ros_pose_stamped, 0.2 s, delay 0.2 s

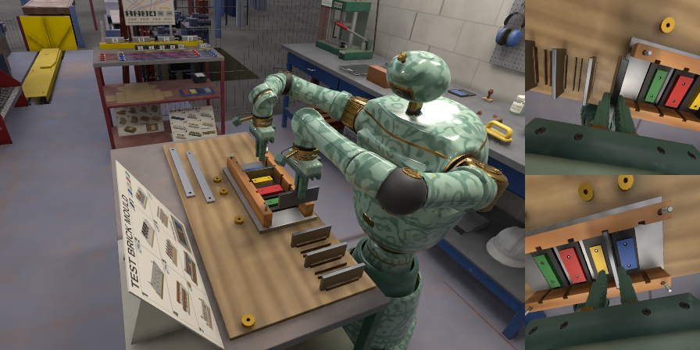R 451 -278 992, 0 0 -100, 0 -100 0, 19. L 444 -8 1016, 0 1 -100, 1 -100 -1, 10. Base. Camera 870 644 1564, -36 -76 -54, -92 39 5
right_pose: {position: {x: 0.4515, y: -0.2784, z: 0.9920}, orientation: {x: 1.000, y: -0.002, z: -0.002, w: 0.001}}
right_gripper: {position: 0.0188}
left_pose: {position: {x: 0.4443, y: -0.0077, z: 1.0157}, orientation: {x: -1.000, y: -0.003, z: 0.000, w: 0.007}}
left_gripper: {position: 0.0098}
base: {forward: 0.0000, left: 0.0000, turn_left: 0.000}

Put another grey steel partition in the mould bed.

right_pose: {position: {x: 0.4512, y: -0.2787, z: 0.9919}, orientation: {x: 1.000, y: -0.002, z: -0.002, w: 0.001}}
left_pose: {position: {x: 0.4533, y: -0.0817, z: 1.0066}, orientation: {x: -1.000, y: -0.003, z: -0.002, w: 0.005}}
left_gripper: {position: 0.0069}
base: {forward: 0.0000, left: 0.0002, turn_left: 0.000}
